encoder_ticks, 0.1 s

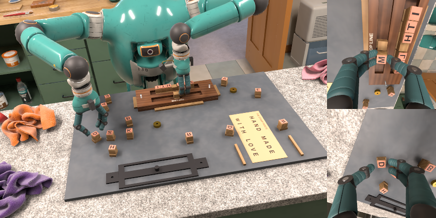R joints 125 69 -96 86 108 -83 -83, 574 -246 926, 0 0 -100, -56 83 0, 30, tips 0 -25 145, 12 23 147, -12 23 146. L joints 129 60 -89 115 -68 81 -99, 415 90 928, -9 0 -100, -99 -5 9, 17, tips 0 18 145, 12 -16 146, -12 -17 146. Torso joints 392. Base. Camera 1439 -65 1605, -80 6 -60, 14 99 -9
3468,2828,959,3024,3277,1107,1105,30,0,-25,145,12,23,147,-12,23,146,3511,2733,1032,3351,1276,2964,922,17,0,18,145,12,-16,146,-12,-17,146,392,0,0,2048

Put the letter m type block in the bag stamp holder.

3462,2824,959,3021,3274,1111,1105,31,0,-25,145,12,23,146,-12,22,146,3505,2730,1031,3345,1270,2962,918,3,0,9,142,12,-10,144,-12,-10,144,392,0,0,2048
